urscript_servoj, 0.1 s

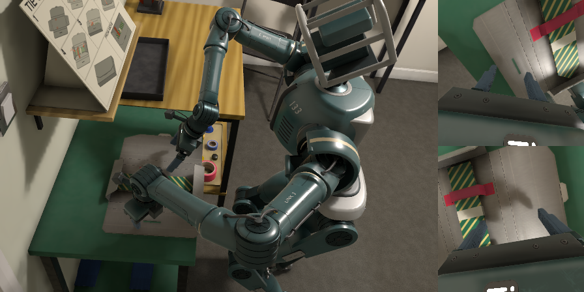R joints 110 5 -119 104 -105 61 101, 453 34 41, 44 4 -90, 9 -100 0, 109. L joints 110 60 -118 99 -75 68 -1, 477 293 61, 7 -19 -98, -57 -81 12, 60. Torso joints 302. Base. Camera 311 911 989, 0 -71 -71, -99 -10 10
servoj([1.9166, 0.0806, -2.0735, 1.8218, -1.8392, 1.0727, 1.7580]) # right
rq_move(2) # right
servoj([1.9190, 1.0473, -2.0682, 1.7326, -1.3074, 1.1882, -0.0119]) # left
rq_move(116) # left
set_torso([0.302])
set_base([0.000, 0.000, 0.0000])

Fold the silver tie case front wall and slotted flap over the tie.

servoj([1.8922, 0.0999, -2.1061, 1.8276, -1.8806, 1.0492, 1.7662]) # right
servoj([1.9637, 1.0674, -2.1221, 1.7657, -1.3584, 1.2164, 0.1574]) # left
set_torso([0.301])
set_base([0.000, 0.000, -0.0001])
